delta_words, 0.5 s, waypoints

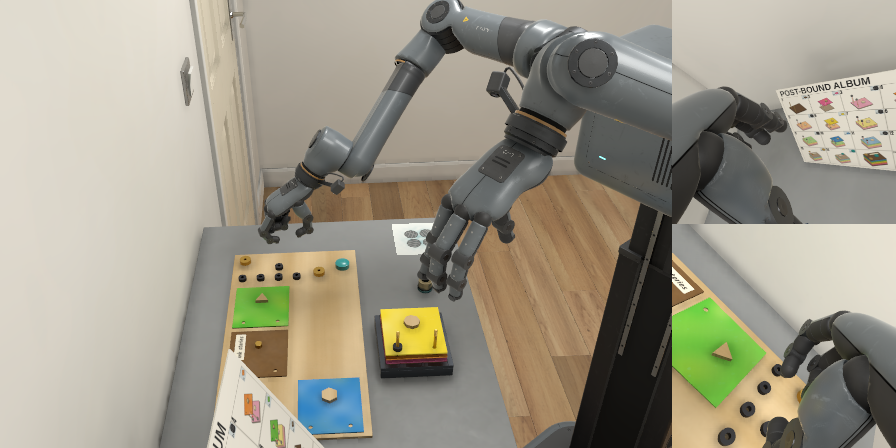R -127 895 1221, 2 100 -1, -97 1 -23, 21, tips 17 20 108, 26 72 109, 6 44 75, -13 40 67. L 140 491 635, 0 100 0, 79 0 61, 96, tips 17 13 122, 29 -106 123, 6 -107 125, -18 -107 121. Base. Camera 1858, -2 58 82, 100 3 0

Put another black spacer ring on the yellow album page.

R left 31 down 81 away 38 cw 3 open 1t500499501i500500500m500500500r500500500 L right 0
